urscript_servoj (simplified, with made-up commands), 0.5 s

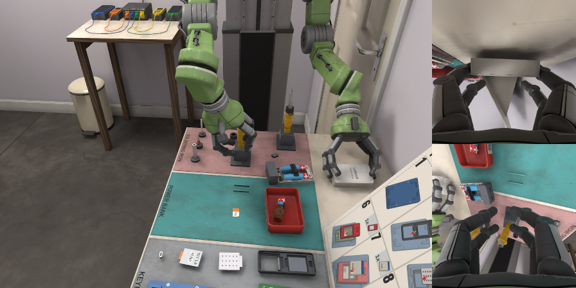R joints -5 28 41 29 75 -139 149, 580 -66 932, -23 34 -91, 3 -94 -35, 20, tips 18 -18 147, 18 18 146, -18 18 146, -18 -18 146. L joints 5 -23 33 84 19 -49 -85, 589 226 855, 80 0 -60, 0 100 0, 92, tips 18 56 146, 18 -53 146, -18 -43 146, -18 41 146. Torso joints 747. Base. Camera 1243 -68 1440, -79 -7 -61, -6 100 -3
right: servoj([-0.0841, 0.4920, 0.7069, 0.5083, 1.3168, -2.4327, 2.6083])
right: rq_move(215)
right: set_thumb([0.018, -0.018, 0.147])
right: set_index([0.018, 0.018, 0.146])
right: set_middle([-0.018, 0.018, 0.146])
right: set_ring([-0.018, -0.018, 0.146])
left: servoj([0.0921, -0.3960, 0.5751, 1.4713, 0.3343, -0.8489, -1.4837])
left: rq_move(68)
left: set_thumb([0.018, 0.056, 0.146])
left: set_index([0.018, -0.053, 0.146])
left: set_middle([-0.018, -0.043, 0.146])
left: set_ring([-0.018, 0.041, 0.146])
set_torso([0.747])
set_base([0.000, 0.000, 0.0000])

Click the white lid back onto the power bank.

right: rq_move(214)
left: servoj([0.0915, -0.3968, 0.5641, 1.4671, 0.3286, -0.8215, -1.4943])
left: rq_move(99)
left: set_thumb([0.018, 0.052, 0.147])
left: set_index([0.018, -0.046, 0.146])
set_base([0.000, 0.000, -0.0001])
